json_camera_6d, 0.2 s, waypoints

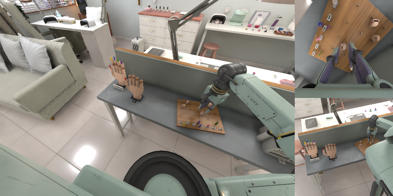R 327 60 600, 0 66 75, -36 -70 61, 26. Base. Camera 565, 0 -66 -75
{"arm": {"position": [0.327, 0.060, 0.600], "rotation": [-0.934, 0.269, -0.236, -0.358, -0.704, 0.613], "gripper": 0.026}, "base": [0.000, 0.000, 0.000]}

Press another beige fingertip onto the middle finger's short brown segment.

{"arm": {"position": [0.328, 0.061, 0.601], "rotation": [-0.934, 0.270, -0.233, -0.356, -0.704, 0.615], "gripper": 0.026}, "base": [0.000, 0.000, 0.000]}
